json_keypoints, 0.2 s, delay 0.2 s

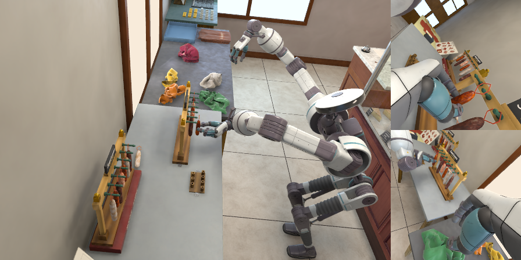R 655 -604 344, 1 0 -100, 77 64 0, 37, tips 22 29 153, 30 87 155, 6 86 154. L 882 6 186, 100 -1 1, -1 -100 5, 8, tips 21 -36 153, 24 -75 155, 9 -55 79. Base. Camera 913 1463 1332, 0 -78 -62, -100 -6 8
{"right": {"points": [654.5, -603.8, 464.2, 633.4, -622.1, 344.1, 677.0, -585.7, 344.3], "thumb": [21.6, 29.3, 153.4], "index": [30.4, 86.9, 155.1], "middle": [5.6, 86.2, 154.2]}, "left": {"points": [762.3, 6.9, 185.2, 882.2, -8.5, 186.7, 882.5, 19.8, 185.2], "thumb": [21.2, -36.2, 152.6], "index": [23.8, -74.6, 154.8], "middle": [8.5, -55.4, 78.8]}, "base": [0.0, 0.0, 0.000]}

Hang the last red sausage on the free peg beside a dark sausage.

{"right": {"points": [654.6, -604.2, 464.1, 633.5, -622.5, 343.9, 677.2, -586.1, 344.2], "thumb": [21.8, 29.4, 153.4], "index": [30.3, 86.9, 155.1], "middle": [5.7, 86.2, 154.2]}, "left": {"points": [797.7, 8.3, 182.5, 917.6, -2.9, 184.1, 917.8, 17.1, 182.9], "thumb": [23.0, -46.1, 150.1], "index": [25.3, -64.7, 151.8], "middle": [8.5, -55.4, 78.6]}}
